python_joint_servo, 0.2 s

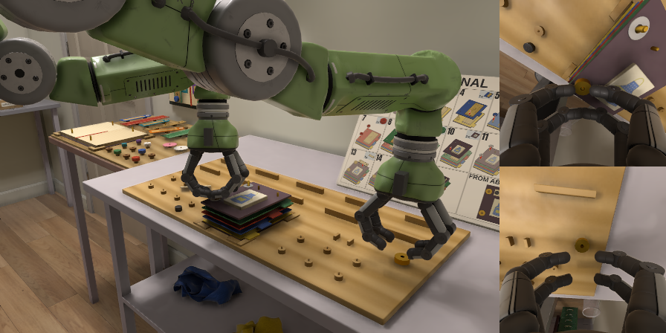R joints 12 -17 72 29 144 108 -144, 457 -283 844, -9 -1 -100, 13 -99 0, 32, tips 18 -24 131, 18 24 131, -18 24 130, -18 -23 131. L joints -22 -31 62 65 55 -127 -163, 356 41 869, -16 -12 -98, 63 -78 0, 18, tips 19 16 130, 18 -18 131, -18 -5 130, -18 5 130. Torso joints 803. Base. Camera -100 -529 1183, 66 68 -33, 71 -70 -2
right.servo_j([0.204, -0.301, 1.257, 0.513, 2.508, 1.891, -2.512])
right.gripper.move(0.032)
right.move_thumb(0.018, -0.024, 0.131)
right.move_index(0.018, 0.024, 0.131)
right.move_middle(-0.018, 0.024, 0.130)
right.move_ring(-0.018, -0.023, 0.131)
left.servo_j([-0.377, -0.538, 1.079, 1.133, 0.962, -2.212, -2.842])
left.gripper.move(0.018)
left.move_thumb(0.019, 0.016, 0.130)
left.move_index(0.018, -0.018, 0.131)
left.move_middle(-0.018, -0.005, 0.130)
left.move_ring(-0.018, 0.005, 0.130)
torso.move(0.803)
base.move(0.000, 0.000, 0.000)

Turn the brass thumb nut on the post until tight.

right.servo_j([0.200, -0.257, 1.184, 0.501, 2.536, 1.833, -2.480])
right.move_middle(-0.018, 0.023, 0.130)
left.servo_j([-0.377, -0.531, 1.083, 1.100, 0.951, -2.190, -2.864])
left.gripper.move(0.003)
left.move_thumb(0.018, 0.016, 0.130)
left.move_index(0.018, -0.018, 0.132)
left.move_middle(-0.018, -0.004, 0.130)
left.move_ring(-0.018, 0.004, 0.130)
torso.move(0.806)
